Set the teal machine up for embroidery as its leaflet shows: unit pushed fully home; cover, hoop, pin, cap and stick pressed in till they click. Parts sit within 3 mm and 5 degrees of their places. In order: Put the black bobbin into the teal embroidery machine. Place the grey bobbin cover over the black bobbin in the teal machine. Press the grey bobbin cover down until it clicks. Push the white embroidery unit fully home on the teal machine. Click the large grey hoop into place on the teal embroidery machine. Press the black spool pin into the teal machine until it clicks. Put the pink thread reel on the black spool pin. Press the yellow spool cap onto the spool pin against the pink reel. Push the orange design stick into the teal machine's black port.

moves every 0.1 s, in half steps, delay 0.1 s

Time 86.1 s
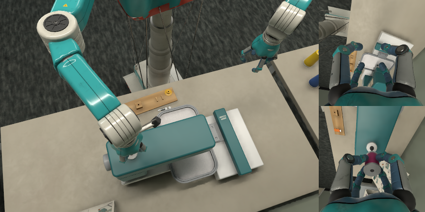C568 R485666284500600501474501404027t500481622i521500622m500521622r479500622e443618344 L593675365500600500599500488057t500535623i535500623m500465623r465500623e629618427

Ri478502488r522502489
R501498502i478502488r522502489
R499514503i478502488r522502489
R497530503i478502488r522502489
R494540502i478502488r522502489
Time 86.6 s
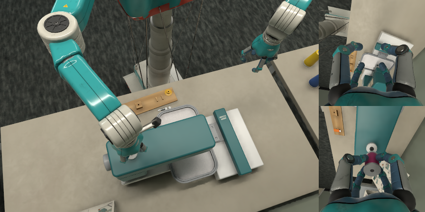C568 R485669285500600501474501404027t500481622i521500622m500521622r479500622e443620344 L593675365500600500599500488057t500535623i535500623m500465623r465500623e629618427

R496540501i478502488r522502489
R497540503i478502488r522502489
R497538503i478502488r522502489
R496530501i478502488r522503489
R499520503i478503488r522503489
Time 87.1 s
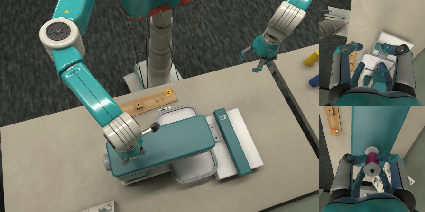C568 R484680285499600501474501404027t500481622i521500622m500521622r479500622e442624344 L593675365500600500599500488057t500535623i535500623m500465623r465500623e629618427

R499512503i478503488r522503489
R499508503i478503488r522503489
R499504503i478503489r522503489
Ri478503489r522503489
Ri478503489r522503489
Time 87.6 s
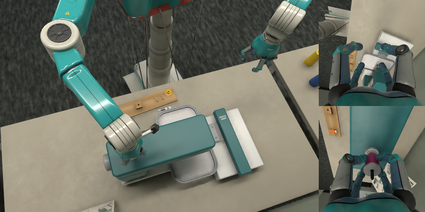C568 R484682284500600500473500404027t500481622i520500622m500521622r479500622e442626344 L593675365500600500599500488057t500535623i535500623m500465623r465500623e629618427

Ri478503489r522503489
Rt500511495i483502492m500483492r517502492
Rt500504499i494501498m500494498r506501498
R499502503t500499500i501500500m500501500r499500500
Rt500498500i502500500m500502500r498500500
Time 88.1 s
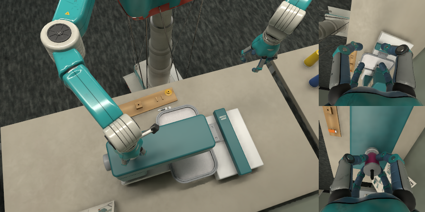C568 R484682285500600500473500404028t500480622i521500622m500522622r479500622e442626344 L593675365500600500599500488057t500535623i535500623m500465623r465500623e629618427

R499498503t500497500i503500500m500503500r497500500
R499476503t500496500i504500500m500503500r496500500
R504452505t500487500i512500500m500512500r488500500
R526448518t500485501i514500501m500513501r486500501
R549460535
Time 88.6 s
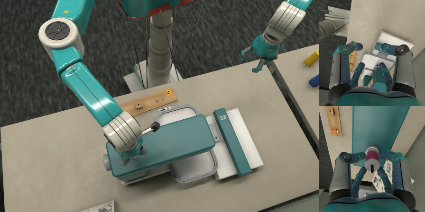C568 R485676285500600501474501404046t500470622i529500622m500530623r470500623e442624344 L593675365500600500599500488057t500535623i535500623m500465623r465500623e629618427

R570490550m500506500
R577516563m500503500
R569536575t500499500
R556540586
R538542595
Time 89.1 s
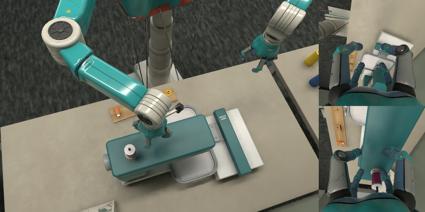C568 R503679301499600501474500404063t500462623i538500623m500538623r462500623e444623343 L593675365500600500599500488057t500535623i535500623m500465623r465500623e629618427

R524546598e478512504
R518550600
R517554596
R518560592
R518564587
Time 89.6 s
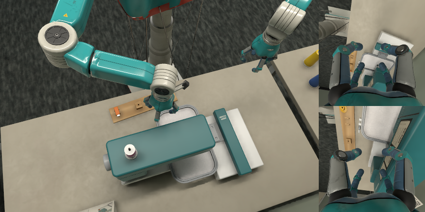C568 R509693327499600500473500404063t500462623i538500623m500538623r462500623e439628344 L593675365500600500599500488057t500535623i535500623m500465623r465500623e629618427

R518570583
R519576578499500498500
R518580577
R520580576
R520580576
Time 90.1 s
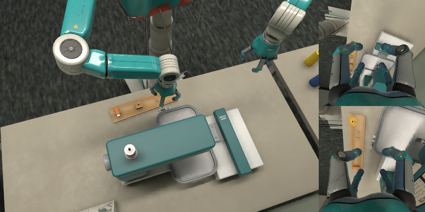C568 R513714348499600500473500404063t500462623i538500623m500538623r462500623e443639344 L593675365500600500599500488057t500535623i535500623m500465623r465500623e629618427

R521578573
R521580571
R518580570
R517584566
R515582556
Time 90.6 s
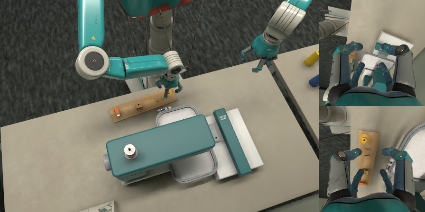C568 R519738369499600500473500404063t500462623i538500623m500538623r462500623e454659349 L593675365500600500599500488057t500535623i535500623m500465623r465500623e629618427

R509568540
R504548522
R502524510
R499506503
hold
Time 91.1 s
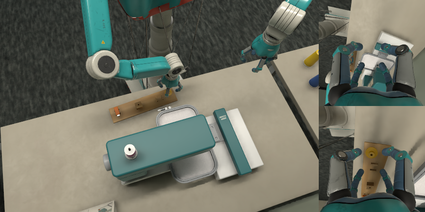C568 R520750374499600500473500404063t500462623i538500623m500538623r462500623e457667354 L593675365500600500599500488057t500535623i535500623m500465623r465500623e629618427

hold
hold
hold
R500496500
R502496499
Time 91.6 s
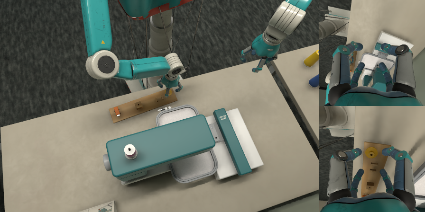C568 R520750374500600500473500404063t500462623i538500623m500538623r462500623e457667354 L593675365500600500599500488057t500535623i535500623m500465623r465500623e629618427

hold
hold
hold
R497514503t500508500i492500500m500492500r509500500
R498532505t500512500i488500500m500488500r512500500
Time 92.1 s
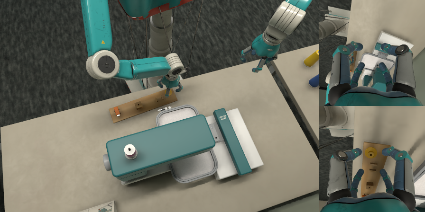C568 R521750374500600500473500404063t500462623i538500623m500538623r462500623e457667353 L593675365500600500599500488057t500535623i535500623m500465623r465500623e629618427

R498538505500498500500t500512500i488500500m500488500r513500500
R497536503t500512500i488500500m500488500r513500500
R497530503t500512500i488500500m500488500r513500500
R497522503497500499500t500512500i487500500m500487500r513500500
R499510503t500511500i487500500m500487500r512500500
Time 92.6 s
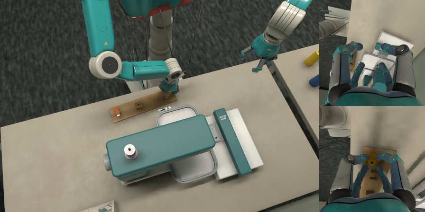C568 R520760375499600500474500403026t500481623i520500624m500520624r481500624e459672357 L593675365500600500599500488057t500535623i535500623m500465623r465500623e629618427

Rt500506497i491500496m500491496r510500495
Rt500513492i481500488m500481488r520500488
Rt500520487i472500479m500472479r529500479
Rt500520487i471500479m500471479r529500479
Rr529500479
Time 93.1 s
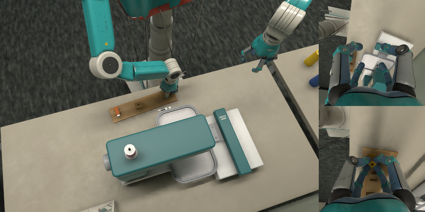C568 R520761375500600499474499403011t500489622i513500622m500513622r488500622e459673357 L593675365500600500599500488057t500535623i535500623m500465623r465500623e629618427

R500498500
hold
hold
hold
hold
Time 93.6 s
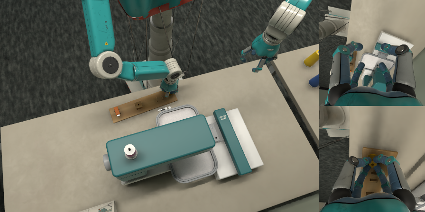C568 R520761375500600499474499403011t500489622i513500622m500514622r488500622e459673357 L593675365500600500599500488057t500535623i535500623m500465623r465500623e629618427

R498474501
R497448497
R491426476
R479416457
R471412440
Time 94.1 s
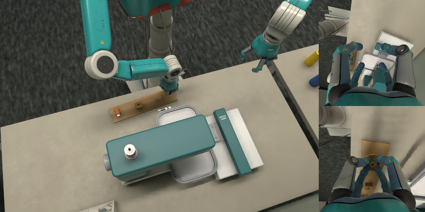C568 R519749371500600499474499403011t500490622i513500622m500514623r488500622e456667354 L593675365500600500599500488057t500535623i535500623m500465623r465500623e629618427

R471414434
R470416432
R469414430
R468416431
R467416429
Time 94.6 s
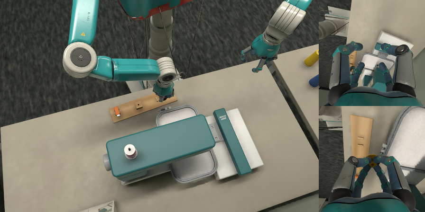C568 R511727353500600499474499403011t500490622i513500622m500514623r488500622e444649346 L593675365500600500599500488057t500535623i535500623m500465623r465500623e629618427

R468416431
R469414430
R470416432
R468416431t500518488i472501480m500470478r528501479
R467416429i472501480r528501479
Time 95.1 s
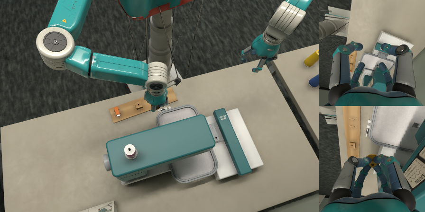C568 R502702332500600499474499403011t500490622i513500622m500514623r488500622e433631346 L593675365500600500599500488057t500535623i535500623m500465623r465500623e629618427

R467418429i472501480r528501479
R467416429i472502480r528501479
R467418429i472502480r528502479
R465422425501500502500i472502480r528502479
R464426422i472502480r528502479
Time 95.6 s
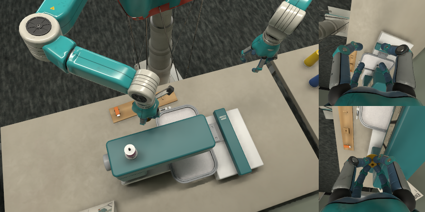C568 R494681312500600500474500403011t500490622i513500622m500514623r488500622e430622346 L593675365500600500599500488057t500535623i535500623m500465623r465500623e629618427

R465428419i472502480r528502479
R465432419i472502480r528502479
R463434420t500518489i472502480r528502479
R465438424i472502480r528502479
R473450440i472502480m501470478r528502479
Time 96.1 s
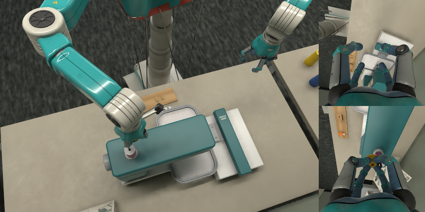C568 R485664290500600500474500403011t500490622i513500622m500514623r488500622e438616345 L593675365500600500599500488057t500535623i535500623m500465623r465500623e629618427

R479466457i472502480m501470478r528502479
R488482479i472502480m501470478r528502479
Ri472502480m501470478r528502479
R498496501i472502480m501470478r528502479
Ri472502480m501470478r528502479
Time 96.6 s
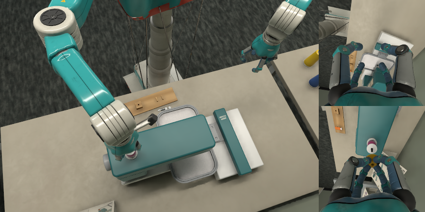C568 R482659283500600500474500403011t500490622i513500622m500514623r488500622e443615344 L593675365500600500599500488057t500535623i535500623m500465623r465500623e629618427

R501498502i472503480m501470478r528503479
Ri472503480r528503479
Ri472503480r528503479
Ri472503480r528503479
R500498504i472503480r528503479
Ri472503480m501470477r528503479
Ri472503480m501470477r528503479
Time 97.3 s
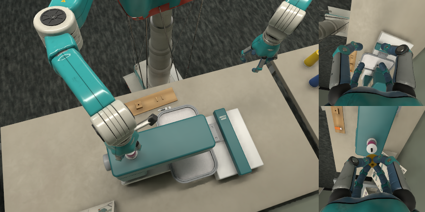C568 R483660284500600500474500403011t500490622i513500622m500514623r488500622e443615344 L593675365500600500599500488057t500535623i535500623m500465623r465500623e629618427

Ri472503480m501470477r528503479
Ri472503480m501470477r528503479
R499504503i472503480m501470477r528503479
R501518504i472503480m501470477r528503479
R504530505i472503480m501470477r528503479
R505534507i472503480m501470477r528503479
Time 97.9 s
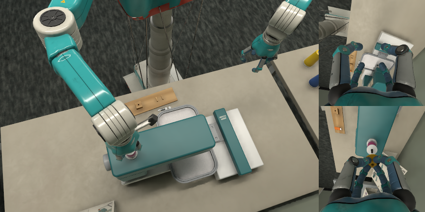C568 R483662284500600500474500403011t500490622i513500622m500514623r488500622e442616344 L593675365500600500599500488057t500535623i535500623m500465623r465500623e629618427

R504530505i472503480m501470477r528503479
R501522504i472503480m501470477r528503479
R501516504i472503480m501470477r528503479
R499512503i472503480m501470477r528503479
R498508501i472504480m501470477r528503479
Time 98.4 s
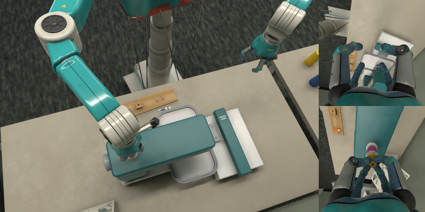C568 R484670285500600500474500403011t500490622i513500622m500514623r488500622e441619344 L593675365500600500599500488057t500535623i535500623m500465623r465500623e629618427

Ri472504480m501470477r528504479
Ri472504480m501470477r528504479
Rt500517489i472504480m501470477r528504479
Ri472504480m501469477r528504479
Ri472504480m501469477r528504479
Ri472504481m501469477r528504480
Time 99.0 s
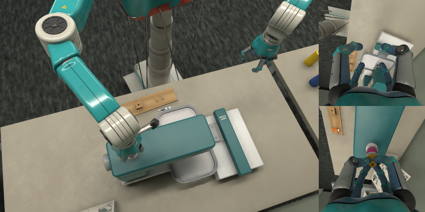C568 R484671284500600500474500403011t500490622i513500622m500514623r488500622e441620344 L593675365500600500599500488057t500535623i535500623m500465623r465500623e629618427

Ri472504481m501469477r528504480
Ri472504481m501469477r528504480
Ri472504480m501469477r528504479
Ri472504480m501469477r528504479
Ri472504480m501469477r528504479
Ri472504480m501469477r528504480
R499502503i472504480m501469477r528504480
R499508503i472504480m501469476r528504479
